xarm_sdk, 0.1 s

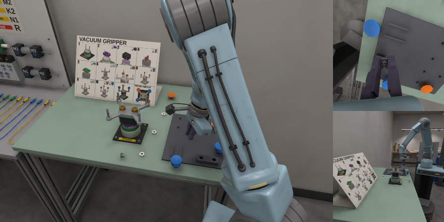R 325 -261 121, 17 19 -97, 73 -68 0, 13. Base. Camera 149 261 651, 35 -70 -62, -89 -46 2
arm.set_servo_cartesian([325.2, -261.4, 120.5, -179.9, -14.7, 46.7])
arm.set_gripper_position(152)
base.move(0.0, 0.0, 0.0)

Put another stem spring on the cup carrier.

arm.set_servo_cartesian([376.4, -254.5, 141.9, -180.0, -14.9, 46.8])
arm.set_gripper_position(81)
base.move(0.0, 0.1, 0.0)
